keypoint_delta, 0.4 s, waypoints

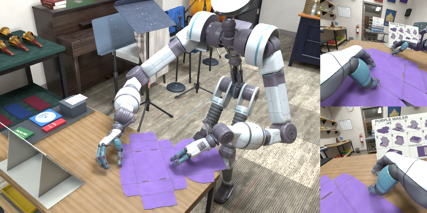R -200 1010 1127, 23 74 -63, -82 -20 -53, 46, tips 20 24 154, 30 91 155, 6 91 154. L 107 1013 1181, -66 72 20, 49 21 85, 44, tips 22 -26 153, 30 -90 155, 6 -90 154. Base. Camera 1841, 1 52 85, 100 -2 0

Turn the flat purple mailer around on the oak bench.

R514508465484498490508502506t497505499i500500500m500499501 L487507536511506515493498485t491517500i500500500m500501500 B500500500
